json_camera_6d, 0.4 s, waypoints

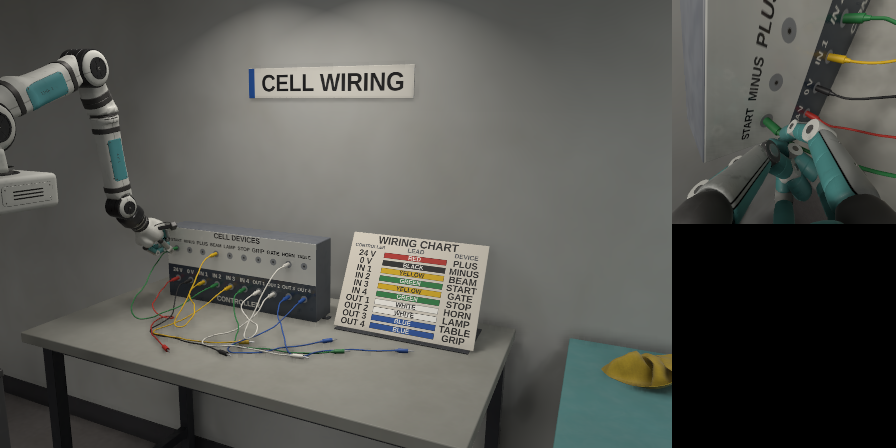R -563 86 1856, 33 55 76, -79 61 -10, 15, tips 0 28 98, 6 -3 142, -7 -11 122, -3 4 141, -26 -8 109. Base. Camera 643, 1 -98 -20
{"arm": {"position": [-0.563, 0.086, 1.856], "rotation": [0.516, 0.571, -0.638, -0.790, 0.606, -0.095], "gripper": 0.015, "thumb": [0.000, 0.028, 0.098], "index": [0.006, -0.003, 0.142], "middle": [-0.007, -0.011, 0.122], "ring": [-0.003, 0.004, 0.141], "little": [-0.026, -0.008, 0.109]}, "base": [0.000, 0.000, 0.000]}

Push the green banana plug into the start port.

{"arm": {"position": [-0.561, 0.085, 1.859], "rotation": [0.518, 0.575, -0.633, -0.787, 0.611, -0.090], "gripper": 0.016, "thumb": [0.000, 0.028, 0.100], "index": [-0.005, 0.000, 0.134], "middle": [-0.009, -0.013, 0.118], "ring": [0.002, -0.006, 0.134], "little": [-0.026, -0.008, 0.108]}, "base": [0.000, 0.000, 0.000]}
